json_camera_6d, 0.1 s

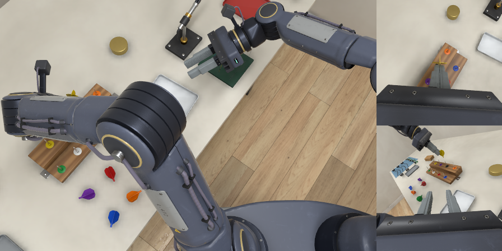R 8 -144 865, -86 46 22, -23 -74 63, 30. L -295 -58 856, 5 -17 98, 99 15 -2, 0. Camera 929, 4 -35 -94
{"right": {"position": [0.008, -0.144, 0.865], "rotation": [-0.458, -0.489, -0.743, -0.234, -0.739, 0.631], "gripper": 0.030}, "left": {"position": [-0.295, -0.058, 0.856], "rotation": [0.144, -0.975, -0.171, 0.988, 0.151, -0.025], "gripper": 0.000}}

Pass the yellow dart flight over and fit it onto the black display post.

{"right": {"position": [0.008, -0.144, 0.865], "rotation": [-0.457, -0.489, -0.743, -0.235, -0.739, 0.632], "gripper": 0.030}, "left": {"position": [-0.296, -0.054, 0.867], "rotation": [0.145, -0.975, -0.167, 0.989, 0.150, -0.014], "gripper": 0.000}}
